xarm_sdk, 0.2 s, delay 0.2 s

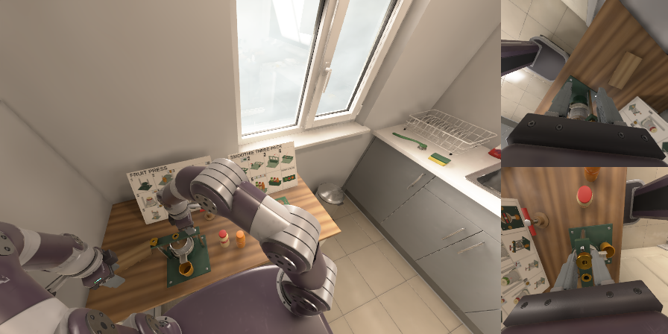R 387 99 231, -1 -1 -100, -100 -7 1, 29. L 294 341 247, 1 0 -100, 90 43 0, 46. Base. Camera 19 -25 880, 67 -24 -71, -34 -94 0
right.set_servo_cartesian([387.1, 99.0, 230.8, 179.5, -0.8, -86.3])
right.set_gripper_position(261)
left.set_servo_cartesian([294.2, 340.6, 246.9, 179.8, 0.4, 115.5])
left.set_gripper_position(418)
base.move(0.0, 0.0, 0.0)

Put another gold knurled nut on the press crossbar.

right.set_servo_cartesian([389.7, 90.1, 225.8, 179.5, -0.8, -86.3])
right.set_gripper_position(181)
left.set_servo_cartesian([294.2, 340.6, 246.9, 179.7, 0.4, 115.5])
